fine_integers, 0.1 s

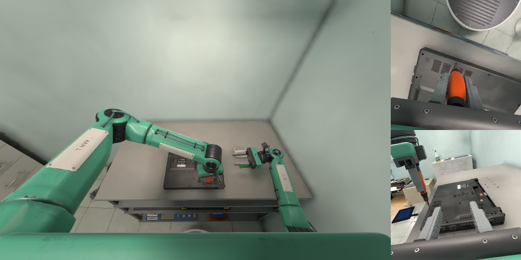R 526 -229 118, -1 99 -12, 100 1 0, 50. L 412 -67 123, 0 0 -100, -17 99 0, 26. Base. Head 0 46. Camera 136 -2 760, 69 0 -72, 0 -100 0
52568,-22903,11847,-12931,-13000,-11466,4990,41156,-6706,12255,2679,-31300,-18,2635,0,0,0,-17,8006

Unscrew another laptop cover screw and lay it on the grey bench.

52591,-22874,11814,-12936,-13001,-11461,4990,41159,-6596,12274,-5512,-30918,-29,0,-13,-14,1,-11,8006
